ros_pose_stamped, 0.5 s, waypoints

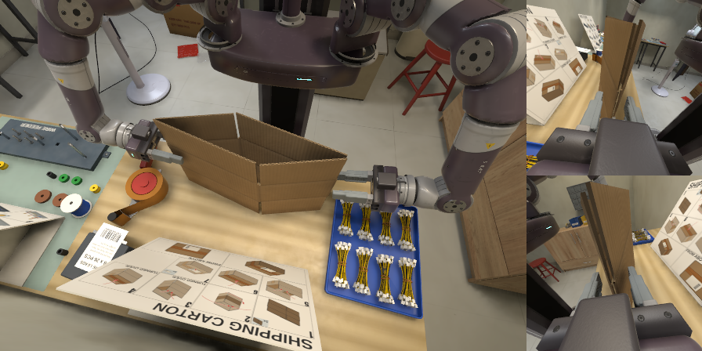R 397 -214 165, 0 98 -19, 100 0 -2, 49. L 427 190 169, -2 -98 -22, -100 2 0, 41. Base. Camera 709 68 680, -47 -10 -88, -19 98 -1
right_pose: {position: {x: 0.3967, y: -0.2137, z: 0.1651}, orientation: {x: -0.551, y: -0.541, z: -0.445, w: 0.453}}
right_gripper: {position: 0.0492}
left_pose: {position: {x: 0.4266, y: 0.1899, z: 0.1686}, orientation: {x: 0.545, y: -0.557, z: 0.437, w: 0.448}}
left_gripper: {position: 0.0408}
base: {forward: 0.0000, left: 0.0000, turn_left: 0.000}

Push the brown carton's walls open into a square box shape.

right_pose: {position: {x: 0.3671, y: -0.1541, z: 0.1670}, orientation: {x: -0.564, y: -0.527, z: -0.455, w: 0.443}}
right_gripper: {position: 0.0573}
left_pose: {position: {x: 0.4228, y: 0.1375, z: 0.1645}, orientation: {x: 0.544, y: -0.558, z: 0.439, w: 0.448}}
left_gripper: {position: 0.0394}
